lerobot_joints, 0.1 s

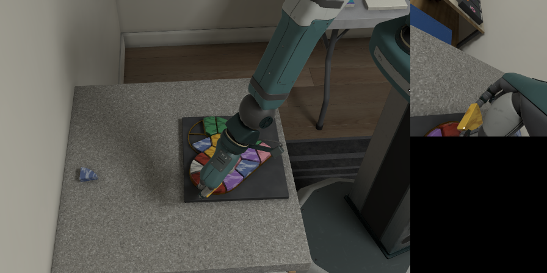R joints -4 50 109 -14 -29, 609 33 64, 5 -29 -96, 89 45 -9, 30, tips 15 14 124, 15 74 125, 7 44 67. Torso joints 787. Base. Camera 887 651 1063, -25 -59 -77, -92 39 0
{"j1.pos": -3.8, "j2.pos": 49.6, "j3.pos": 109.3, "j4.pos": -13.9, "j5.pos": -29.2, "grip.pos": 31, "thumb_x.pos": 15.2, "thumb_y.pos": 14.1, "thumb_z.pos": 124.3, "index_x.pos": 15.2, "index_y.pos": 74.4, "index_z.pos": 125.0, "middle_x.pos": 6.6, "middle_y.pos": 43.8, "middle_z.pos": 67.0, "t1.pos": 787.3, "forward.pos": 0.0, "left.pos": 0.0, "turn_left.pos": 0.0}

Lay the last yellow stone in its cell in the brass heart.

{"j1.pos": 2.9, "j2.pos": 48.8, "j3.pos": 109.0, "j4.pos": -8.9, "j5.pos": -30.0, "grip.pos": 16, "thumb_x.pos": 15.4, "thumb_y.pos": 25.0, "thumb_z.pos": 123.2, "index_x.pos": 16.3, "index_y.pos": 63.9, "index_z.pos": 123.2, "middle_x.pos": 6.5, "middle_y.pos": 43.7, "middle_z.pos": 65.3, "t1.pos": 787.3, "forward.pos": 0.1, "left.pos": 0.0, "turn_left.pos": 0.0}
